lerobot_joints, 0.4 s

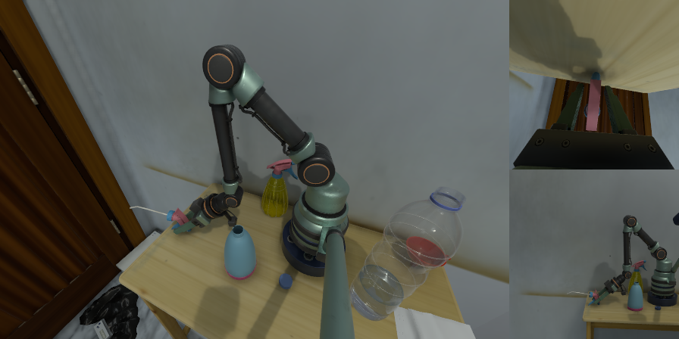R joints -15 39 144 -54 0, 393 107 29, 75 20 -63, -27 96 0, 40. Camera 16 380 524, 33 -75 -57, -91 -41 0
{"j1.pos": -15.2, "j2.pos": 39.3, "j3.pos": 144.3, "j4.pos": -54.4, "j5.pos": -0.4, "grip.pos": 50}

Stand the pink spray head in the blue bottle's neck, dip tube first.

{"j1.pos": -15.2, "j2.pos": 39.5, "j3.pos": 144.1, "j4.pos": -54.5, "j5.pos": -0.3, "grip.pos": 0}
